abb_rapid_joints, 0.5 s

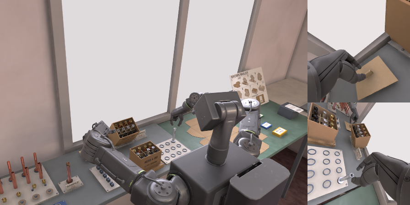R joints 108 63 -116 84 119 -49 -35, 576 -326 134, 0 0 -100, 70 71 0, 13, tips 12 21 105, 12 57 106, 5 36 62, -8 33 55, -18 33 50. L joints 97 16 -123 59 70 -41 70, 724 125 64, 10 0 -100, -99 -10 -10, 9, tips 13 -24 105, 13 -54 106, 6 -36 63, -8 -34 56, -18 -33 50. Torso joints 654. Base. Camera -349 621 952, 68 -57 -46, -61 -79 8
T_ROB_R: MoveAbsJ [107.9,62.5,-115.8,84.4,119.3,-48.7,-35.1], vmax, fine, tool0;
T_ROB_R: g_MoveTo 12.9;
T_ROB_R: Set_thumb [12.4,21.2,104.9];
T_ROB_R: Set_index [12.3,57.3,105.9];
T_ROB_R: Set_middle [5.4,36.2,62.5];
T_ROB_R: Set_ring [-8.2,33.4,55.0];
T_ROB_R: Set_little [-17.9,32.5,49.7];
T_ROB_L: MoveAbsJ [96.9,15.8,-123.4,59.4,69.7,-41.3,69.6], vmax, fine, tool0;
T_ROB_L: g_MoveTo 8.5;
T_ROB_L: Set_thumb [12.6,-24.1,104.6];
T_ROB_L: Set_index [12.7,-54.0,105.6];
T_ROB_L: Set_middle [5.6,-36.4,62.7];
T_ROB_L: Set_ring [-8.2,-34.0,55.8];
T_ROB_L: Set_little [-18.0,-32.8,50.5];
Set_torso [654.4];
Set_base [0.0,0.0,0.0];

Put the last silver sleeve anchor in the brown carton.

T_ROB_R: MoveAbsJ [103.5,62.4,-115.3,84.0,119.6,-45.0,-37.1], vmax, fine, tool0;
T_ROB_R: g_MoveTo 13.0;
T_ROB_R: Set_thumb [12.5,21.1,104.9];
T_ROB_R: Set_index [12.1,57.4,105.8];
T_ROB_R: Set_ring [-8.2,33.3,54.6];
T_ROB_R: Set_little [-17.4,32.6,49.3];
T_ROB_L: Set_thumb [12.5,-23.8,104.9];
T_ROB_L: Set_index [12.3,-54.1,105.8];
T_ROB_L: Set_middle [5.6,-36.5,62.8];
T_ROB_L: Set_ring [-9.0,-34.0,55.3];
T_ROB_L: Set_little [-17.8,-33.0,50.8];
